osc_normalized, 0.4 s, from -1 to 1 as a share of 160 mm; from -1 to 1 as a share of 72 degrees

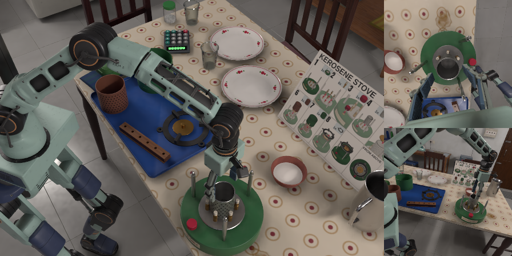R 627 102 955, 0 1 -100, -38 -93 -1, 86. Base. Camera 803 -515 1958, -26 60 -76, 93 38 -2

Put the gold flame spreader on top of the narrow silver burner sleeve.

[-0.296, 0.346, 0.195, 0.001, 0.000, 0.097, -0.25, 0.000, 0.000, 0.000]
